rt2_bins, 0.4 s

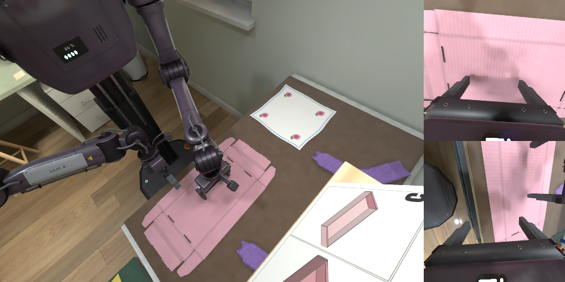R 331 -58 62, 44 0 -90, 90 0 44, 110. L 467 46 45, 0 0 -100, 2 -100 0, 110. Base. Camera 701 -61 736, -46 28 -84, 68 72 -14

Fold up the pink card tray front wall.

0 109 125 120 128 101 127 0 131 102 118 128 128 131 0 128 128 128
